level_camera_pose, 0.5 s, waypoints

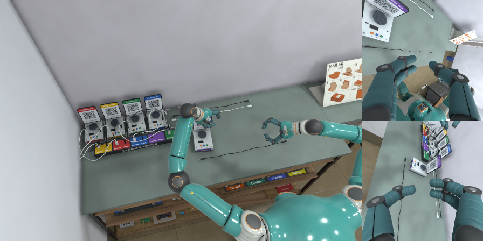R 410 1085 729, -79 55 28, -19 -64 74, 25, tips 0 -21 129, 12 20 131, -12 20 131. L 160 1033 765, 60 73 33, 67 -68 29, 25, tips 0 21 146, 12 -21 147, -12 -20 147. Base. Camera 1388, -1 80 59, 100 1 0
R602771432421555528481436574025t500500500i500500500m500500500 L540758441560573533567432529025t500500500i500500500m500500500 B500500500

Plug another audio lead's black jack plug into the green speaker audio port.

R619787441433571523473448581025 L553762438
